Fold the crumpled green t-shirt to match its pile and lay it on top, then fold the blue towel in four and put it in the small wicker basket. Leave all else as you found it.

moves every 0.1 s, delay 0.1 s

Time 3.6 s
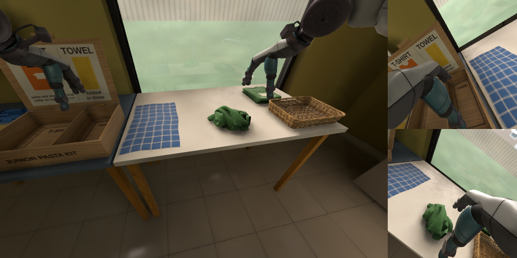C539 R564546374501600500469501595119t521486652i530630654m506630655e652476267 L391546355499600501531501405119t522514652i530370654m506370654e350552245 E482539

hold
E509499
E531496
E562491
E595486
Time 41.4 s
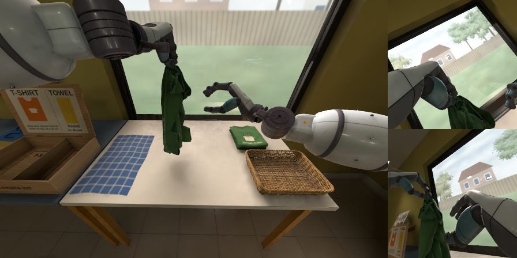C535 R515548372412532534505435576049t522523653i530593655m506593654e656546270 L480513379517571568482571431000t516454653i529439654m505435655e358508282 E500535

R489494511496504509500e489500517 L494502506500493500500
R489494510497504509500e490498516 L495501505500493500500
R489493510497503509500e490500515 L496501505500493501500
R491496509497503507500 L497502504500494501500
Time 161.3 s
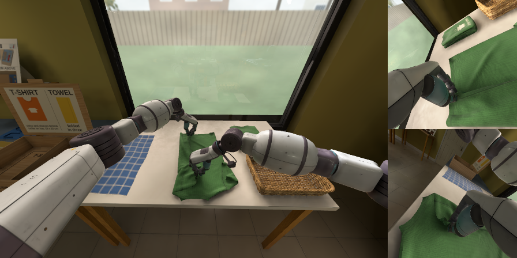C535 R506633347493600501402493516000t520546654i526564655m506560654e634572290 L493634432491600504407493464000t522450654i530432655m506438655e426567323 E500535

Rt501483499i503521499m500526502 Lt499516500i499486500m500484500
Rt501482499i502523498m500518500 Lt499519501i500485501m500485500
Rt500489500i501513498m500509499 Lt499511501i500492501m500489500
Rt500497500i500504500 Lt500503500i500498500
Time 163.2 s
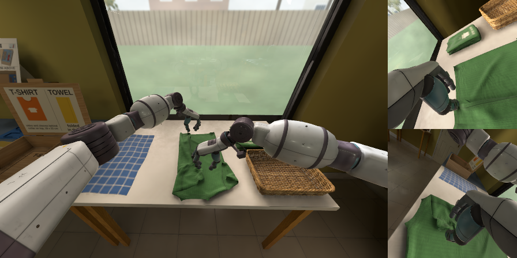C535 R515618348497600500403497523036t521530653i530586654m506586654e640563287 L497621430496600506408498461029t521466653i530417655m506417654e420562322 E500535

R508471504500504497500 L500476495
R506479503500503498500 L500484496
R504489502 L501491499
R502496502 L500497501500499500500
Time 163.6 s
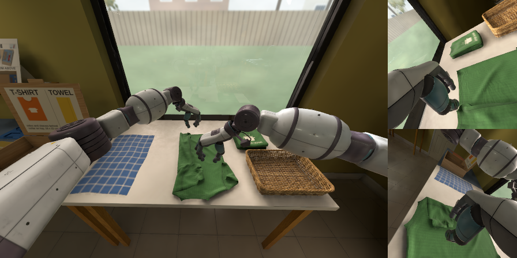C535 R518608350500600500404500528036t521530653i530586654m506586654e641558287 L497614429497600506409499460029t521466653i530417655m506417654e417560322 E500535

hold
hold
R507498504500501500500t500498500i500502500m500503500 L496498490t500502500i500499500m500498500
R516495510500502500500t500495500i500505500m500505500e506493495 L493497478t500505500i500495500m500495500
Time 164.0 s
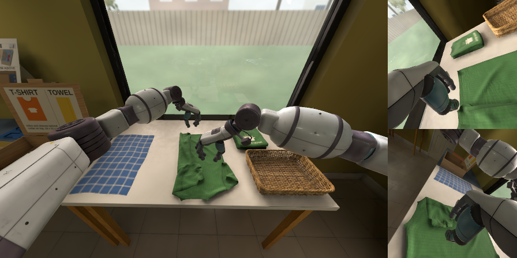C535 R519608350500600500404500528036t521530653i530586654m506586654e641558286 L497613427496600506409499459029t521467653i530417655m506417654e414560321 E500535

R525493515500502499500e509491492 L489495467500501499500t500509500i500492500m500492500
R530492519501503499500t500497500e510492490 L488493459499501499500t500511500i500489500m500490500
R533493523501504500500 L489493456t500509500i500491500m500491500
R532495524501504500500 L491496456e462497482
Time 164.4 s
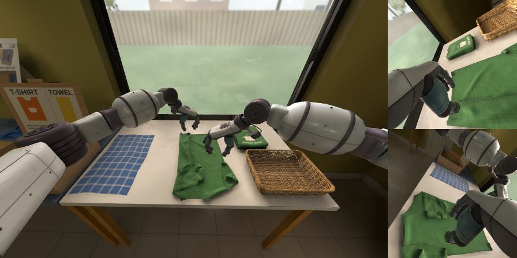C535 R530605357500600501405500532045t521525653i530591654m506591654e645555284 L493611414497600506409500459048t521476653i530408655m506408654e401560317 E500535

R529497524501503499500 L493496458498501499500e466495483
R526497524502503499500 L494496460
R522499525502504499500 L496498461
R519498526501504499500 L497497463498500500500
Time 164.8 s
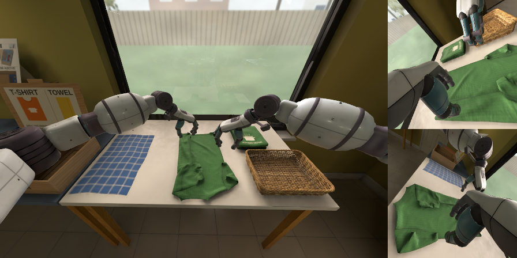C535 R542604368501600503407500536045t521525653i530591654m506591654e647554281 L490609396498600506408500460055t521479653i530404655m506404654e385559309 E500535

R515499526501503499500 L498498466
R512500526502503499500 L499499468498501500500
R507501527501503499500e492498510 L500500470498502499500e486498490
R503501527501502499500e489498513 L502500472498502499500
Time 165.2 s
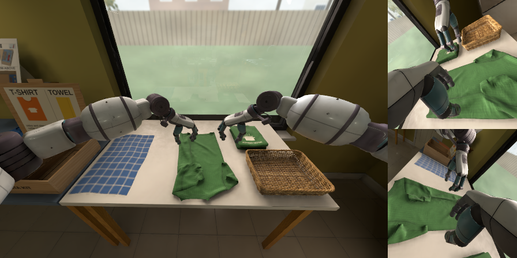C535 R549603380502600504409500541045t521525653i530591654m506591654e644554284 L489609379498600504408500461055t521479653i530404655m506404654e375559302 E500535

R500502528502501499500e487500515 L505500474498502500500
R500505528 L510502474498503500500
R500507529 L516502475499504500500
R499508530501500499500 L522502476499504500500
